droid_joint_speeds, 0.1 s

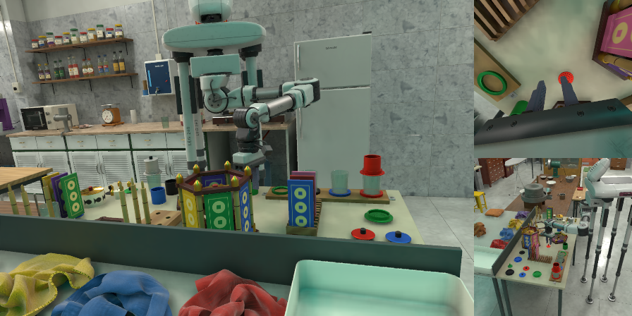R joints -78 93 98 127 93 82 81, 609 105 80, 0 1 -100, 77 -63 -1, 30. Torso joints 644. Base. Camera 1581 83 416, -97 -2 -24, 0 100 -8

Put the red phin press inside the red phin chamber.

[0.25, -0.08, 0.14, 0.01, 0.15, -0.06, -0.28, 0.73, 0.000, 0.000, 0.000, 0.00]
